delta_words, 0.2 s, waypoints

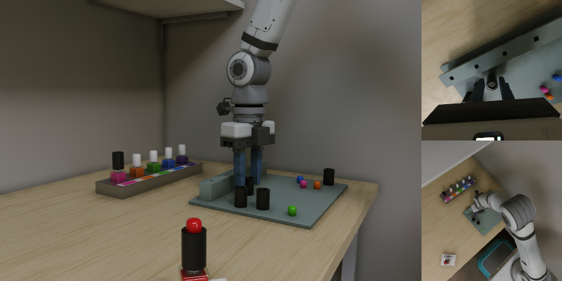R 78 187 724, 1 100 0, 78 -1 62, 32. Camera 225, 0 14 99, 100 -1 0

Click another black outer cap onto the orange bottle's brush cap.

R right 0 tipaway 0 close 32
